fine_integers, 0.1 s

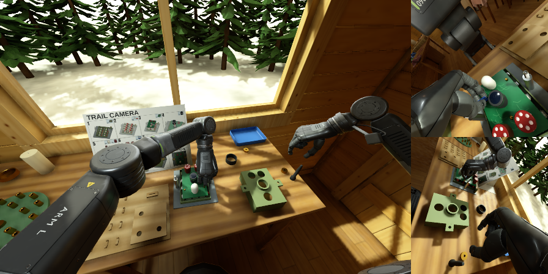R 376 -451 173, 0 1 -100, 49 87 1, 23, tips 15 20 125, 15 73 126, 6 44 74, -10 40 66, -21 39 59. L 416 -85 58, 0 0 -100, 99 -12 0, 0, tips 15 -40 123, 24 -52 125, 5 -52 124, -10 -42 56, -22 -42 51. Base. Camera 95 -23 567, 74 -17 -65, -22 -98 1
37613,-45073,17259,8004,30357,113,2332,1481,1999,12473,1515,7297,12554,616,4364,7421,-1026,3982,6576,-2122,3866,5939,41600,-8505,5834,-23514,-20803,35,0,1534,-4005,12338,2403,-5212,12452,548,-5168,12444,-1038,-4218,5633,-2190,-4166,5139,0,0,0

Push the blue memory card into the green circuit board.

37619,-45473,16925,8006,30357,119,1671,1481,2599,12473,1515,6797,12554,612,4379,7447,-1034,3983,6578,-2088,3858,5931,41616,-8493,5731,-23518,-20808,31,27,1634,-4805,12038,2303,-4812,12352,548,-4768,12244,-1058,-4238,5615,-2117,-4079,5211,21,-11,-3
